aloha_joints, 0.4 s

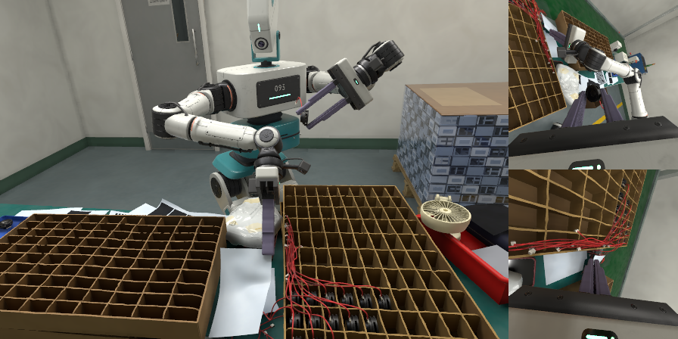R joints 93 52 -99 87 -135 74 -6, 658 -441 110, 57 -47 -68, 52 -43 74, 2. L joints 92 -13 -39 32 -78 95 11, 493 -185 313, -35 -77 -54, -47 -36 81, 35. Torso joints 234. Camera 1130 -766 554, -77 49 -41, 56 83 -6
[1.604, -0.223, -0.687, 0.565, -1.370, 1.666, 0.201, 0.28, 1.628, 0.915, -1.728, 1.526, -2.358, 1.291, -0.108, 0.01, 0.234]

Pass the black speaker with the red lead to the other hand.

[1.603, -0.223, -0.687, 0.565, -1.370, 1.666, 0.201, 0.23, 1.608, 0.926, -1.717, 1.568, -2.290, 1.318, -0.101, 0.04, 0.234]
